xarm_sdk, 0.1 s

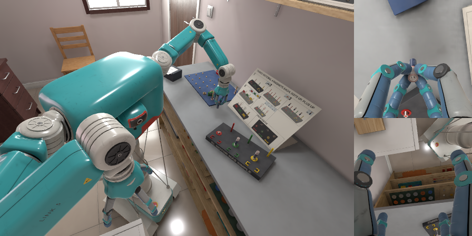R 339 -247 324, 0 0 -100, 0 100 0, 126, tips 0 -73 123, 72 0 123, 0 72 123, -72 0 123. L 315 502 100, 0 0 -100, 23 97 0, 10, tips 0 12 123, 12 0 123, 0 -12 123, -12 0 123. Base. Camera 516 -326 745, -37 61 -70, 85 53 2
right.set_servo_cartesian([338.7, -247.0, 323.8, 180.0, -0.1, 180.0])
right.set_gripper_position(850)
right.move_thumb(0.0, -72.6, 123.2)
right.move_index(72.4, 0.0, 123.3)
right.move_middle(0.0, 72.4, 123.3)
right.move_ring(-72.4, 0.0, 123.3)
left.set_servo_cartesian([315.4, 502.1, 99.9, -179.9, -0.1, 166.8])
left.set_gripper_position(70)
left.move_thumb(0.0, 12.0, 122.9)
left.move_index(11.7, 0.0, 123.1)
left.move_middle(0.0, -11.8, 122.8)
left.move_ring(-11.8, 0.0, 123.0)
base.move(0.0, 0.0, 0.0)

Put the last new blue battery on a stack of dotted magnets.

right.set_servo_cartesian([338.6, -247.1, 323.8, 180.0, -0.2, 180.0])
right.move_index(72.3, 0.0, 123.3)
left.set_servo_cartesian([338.9, 454.5, 104.9, -179.9, 0.0, 166.8])
left.set_gripper_position(0)
left.move_thumb(0.0, 8.2, 121.1)
left.move_index(4.6, 0.0, 119.7)
left.move_middle(0.0, -5.8, 119.5)
left.move_ring(-5.3, 0.0, 119.6)
base.move(-0.3, 0.0, 0.0)
